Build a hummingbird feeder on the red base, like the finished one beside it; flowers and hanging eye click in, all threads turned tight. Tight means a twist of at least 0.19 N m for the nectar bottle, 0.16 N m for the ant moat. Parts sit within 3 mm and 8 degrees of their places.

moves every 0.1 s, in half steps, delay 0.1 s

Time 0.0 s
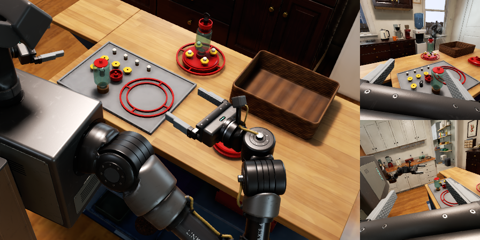C548 R518687433424507565565501576110e559727340 L416719528583509555551525418110e306743470

hold
R500496500 L500496500
R500486500e500486500 L500486500e500486500
R500472500e500470500 L500472500e500472498
R500456500e500456500 L500456500e500456500
R500446498e502450502 L500446498e499448506
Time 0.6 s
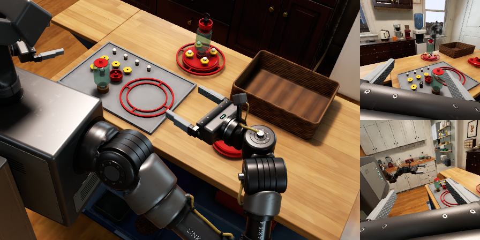C548 R518684434424507565565501576110e559725341 L416717528583509555551525418110e305740470

R500442500e505448503 L500442500e497444509
R500444500e504448501 L500444500e497446507
R500450500e502452500 L500450500e498450502
R500454500e500454500 L500454500e500454500
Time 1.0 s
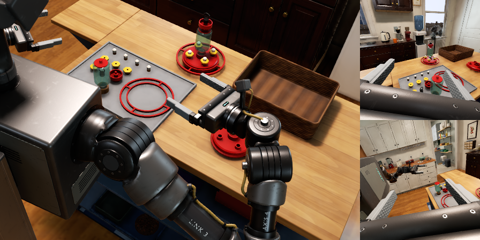C548 R518674433424507565565501576110e560715341 L416707528583509555551525418110e305729472

R500454500e500454500 L500454500e500454498
R500456500e498454500 L500456500e502456498
R500456500e498456500 L500456500e500456498
R500456500e500456500 L500454500e500456498
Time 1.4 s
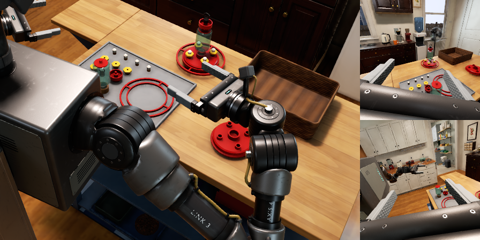C548 R518664433424508565565501576110e560706341 L416697528583509555551525418110e305720472

R500454500e500454500 L500452500e500454500
R500454500e500454500 L500454500e500454498
R498458500e495456497 L500460500e501460494
R498470500e493464495 L500472500e504470487
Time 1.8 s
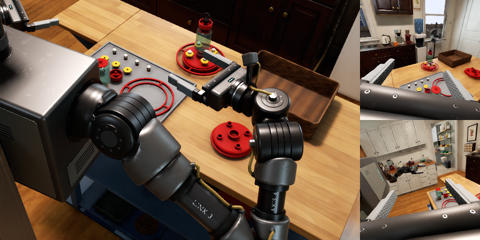C548 R518655433424508565565501576110e560697341 L416688528583509555551525418110e305712472

hold
hold
L500500500
hold
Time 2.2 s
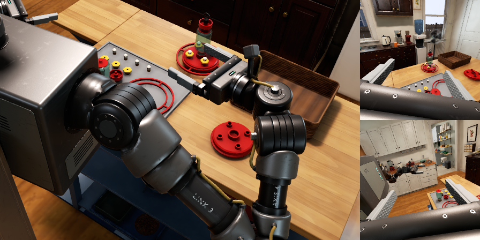C548 R518652433424507565565501576110e559692340 L416685528583509554551525418110e306708470

hold
hold
R500498498 B500500497
B500500489
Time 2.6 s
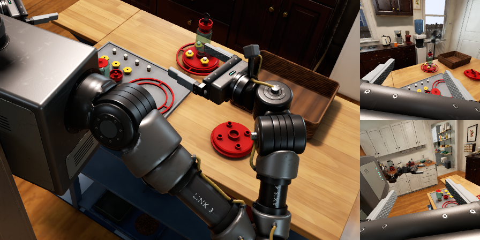C548 R518652433424507565565501576110e559692340 L416684528583509555551525418110e306708470

B500500476
B500500463
R504500497 B500500451
L504498497 B500500442
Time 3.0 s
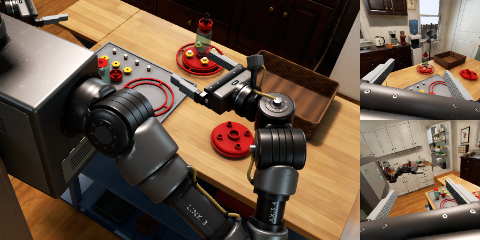C548 R521652426429508570571501571110e556692332 L427684528587509548544525414110e311708477

B500500433
L502500500 B500500427
R500500498 B500500423
B500500422
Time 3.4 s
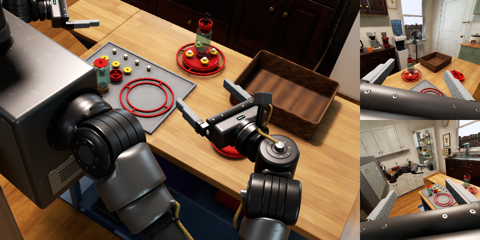C548 R526652405445507583583501555110e542692307 L455684524595509529526525407110e329708497

B500500421
L500498498 B500500425
B500500429
B500500435
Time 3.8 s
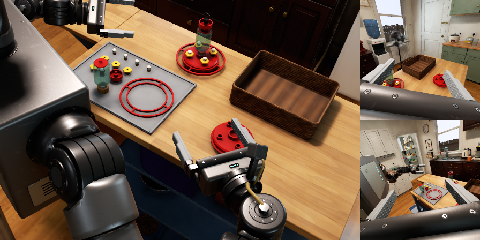C548 R526652383463507592593501538110e519693282 L480684514599509510507525403110e356708515

B500500443
B500500454
L498500502 B500500465
R501498504 B500500478
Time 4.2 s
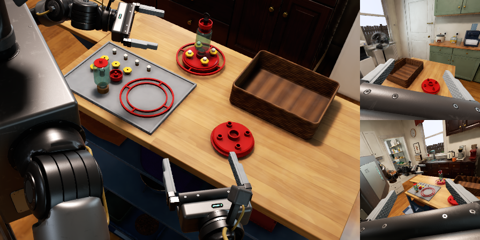C548 R523652364480507598598501520110e499693267 L502684501599509491489525404110e378708524

hold
L496500503
hold
hold
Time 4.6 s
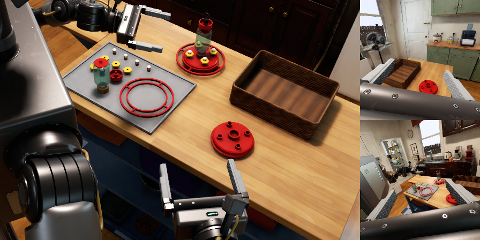C548 R522652362483507598599501517110e494692264 L505684499599509489487525404110e383708526

L500500500
R500500500
hold
hold
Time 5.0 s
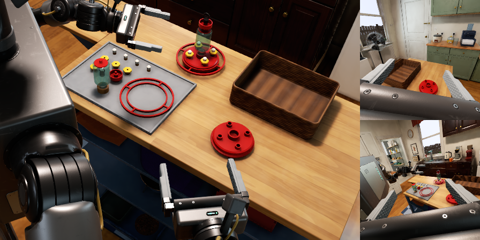C548 R522652362483507598599501517110e495692264 L504684499599509489487525404110e382708526

hold
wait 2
L508518476492504510488
L514538453483506519468
L522558427475508529500
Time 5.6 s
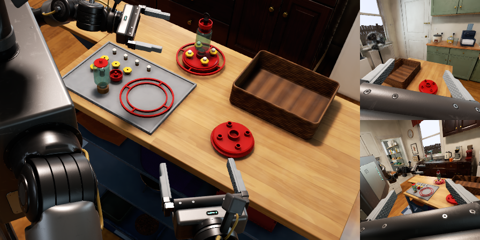C548 R522652362483507598599501517110e495692264 L505685498599511488486523404110e383708526

L524570415470510536460
L521582409469508544468
L512592417472504550460
L497604434479496552472
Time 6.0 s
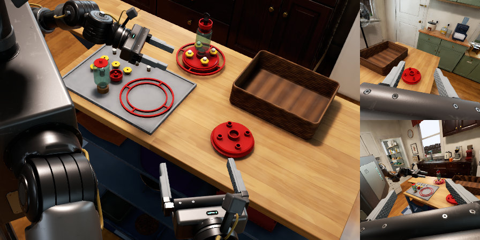C548 R522652362483507598599501517110e495692264 L509698483593529479477500403059e397708529

L480612457487488555473
L463612498497476553500
L454602538506466548497
L448584576513460538500e559418545
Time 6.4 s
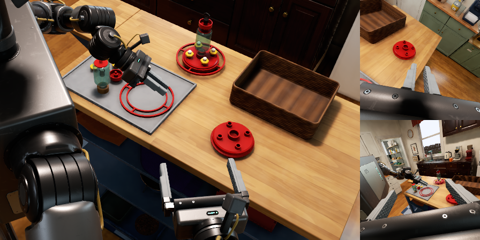C548 R522652362483507598599501517110e495692264 L506719474580557481488484402017e414703534

L452568596517460527500e539406548
L458572597518466519500e487446533
L465586579515472514500e433514500
L476596549510482508500e391568468
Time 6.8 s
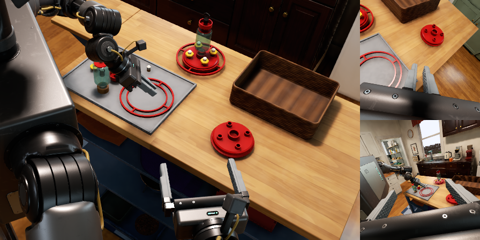C548 R523652362483507598599501517110e495692264 L498734490568573506515494401014e420689541

L484592527505490505500e377586448
L491586516e390580440
L495576509502498500500e415566442
L501558504e445548455
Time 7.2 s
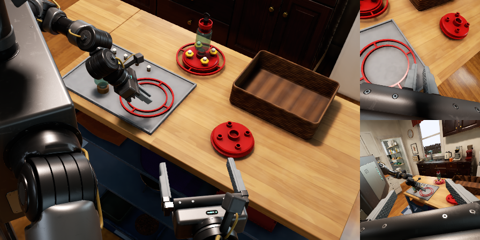C548 R522651362483508598599501517110e495692264 L494752497563576515524499403014e400703534

L502530502
hold
hold
hold
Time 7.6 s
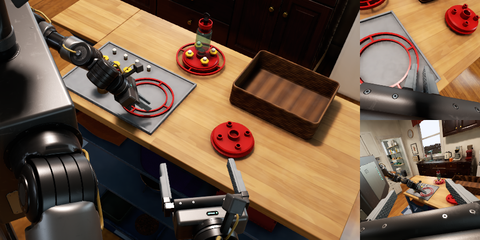C548 R522652362483507598599501517110e495692264 L494760497564575516524500403014e393708528

hold
hold
hold
hold
L509518503
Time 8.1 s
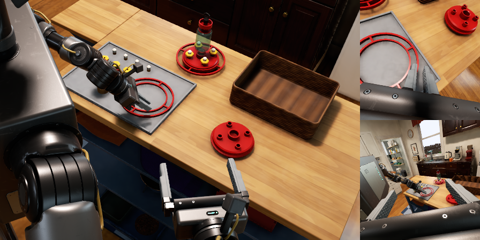C548 R522652362483507598599501517110e495692264 L494759497564575516524500403014e393709528

L517540507
L521554506
L519550507
L511538504
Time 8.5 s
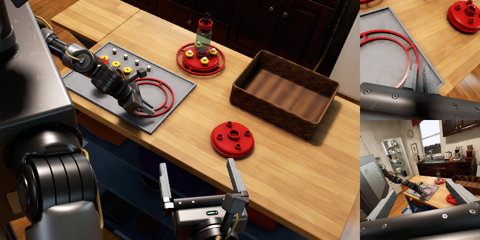C548 R522652362483507598599501517110e495692264 L497767498564575516524500403014e394712525

L505526503502500500486
L500512500
hold
hold
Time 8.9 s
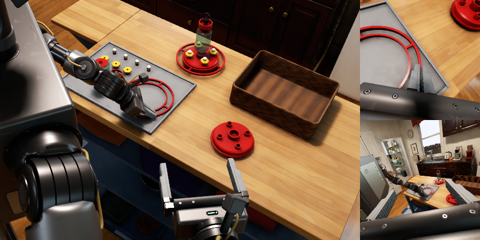C548 R522652362483507598599501517110e495692264 L498771499564575516524500403004e394714523

L500498500
L502474500
L509448494
L541438477
L573446455
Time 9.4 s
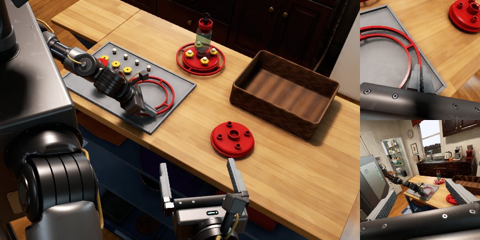C548 R522652362483507598599501517110e495692264 L499767498564575516524500403003e395713524

L605456437
L617462429
L621466426
L621468426
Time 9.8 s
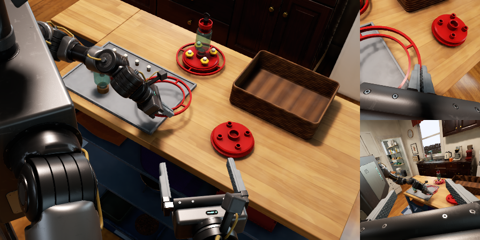C548 R522652362483508598599501517110e495692264 L516758488564575516524500403003e416719518

L621474424500502500500
L623482424
L623494424
L623506426
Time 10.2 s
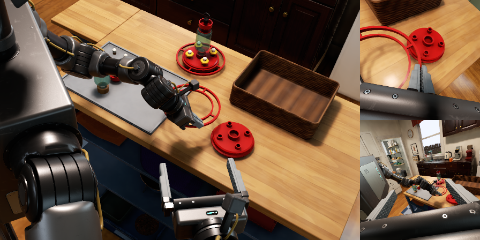C548 R522652362483508598599501517110e495692264 L540753473564575516524500403003e442721504

L616520429
L604528435500502500500
L584530449
L563526463
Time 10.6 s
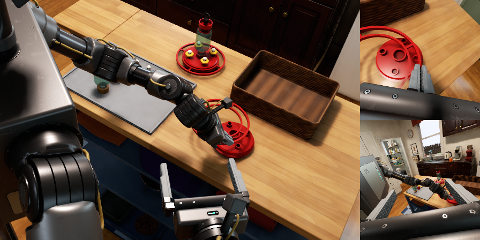C548 R523652362483508598599501517110e495692264 L563756459564576516523500403003e465712494

L535518480
hold
hold
hold
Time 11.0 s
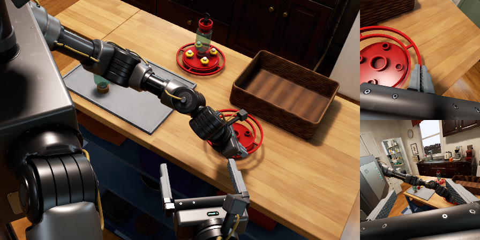C548 R523652362483507598599501517110e495692264 L571759454564575515523501403003e472709487

hold
hold
hold
L498502500
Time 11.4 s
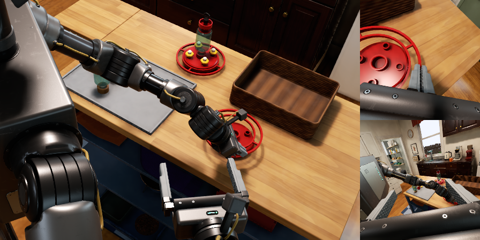C548 R522652362483507598599501517110e495692264 L571759454564575515523500403003e472709487

L498502502
hold
hold
L500500500
